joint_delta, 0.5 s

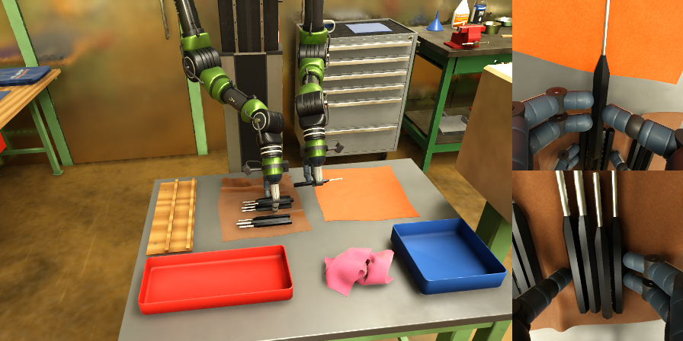R joints -40 12 69 -26 -48 -136, 489 77 869, -1 0 -100, -99 -15 1, 50, tips 0 -34 145, 12 33 146, -12 33 147. L joints -6 -10 100 -12 -51 -160, 464 198 907, 0 0 -100, 99 16 0, 7, tips 0 12 128, 12 -12 130, -12 -11 130. Torso joints 806. Base. Camera 1395 76 1560, -84 -4 -54, -3 100 -4

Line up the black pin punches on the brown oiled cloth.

R500499502500499499506t500497500i500503500m500503500 L500500501500500500493t500489493i500510495m500509495 B500500500
